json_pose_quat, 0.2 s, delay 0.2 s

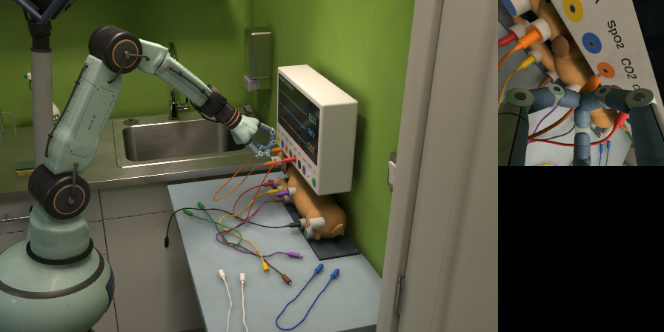R 583 192 201, 72 -3 -70, 32 -87 37, 1, tips 0 -9 133, 5 3 130, -8 6 133. Camera 130 -1302 887, 23 88 -43, 97 -25 -1
{"arm": {"position": [0.583, 0.192, 0.201], "rotation": [0.111, 0.893, 0.226, 0.373], "gripper": 0.001, "thumb": [0.000, -0.009, 0.133], "index": [0.005, 0.003, 0.130], "middle": [-0.008, 0.006, 0.133]}}

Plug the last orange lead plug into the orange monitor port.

{"arm": {"position": [0.594, 0.190, 0.201], "rotation": [0.120, 0.898, 0.205, 0.371], "gripper": 0.000, "thumb": [0.000, -0.002, 0.127], "index": [-0.001, -0.001, 0.125], "middle": [0.003, -0.001, 0.124]}}
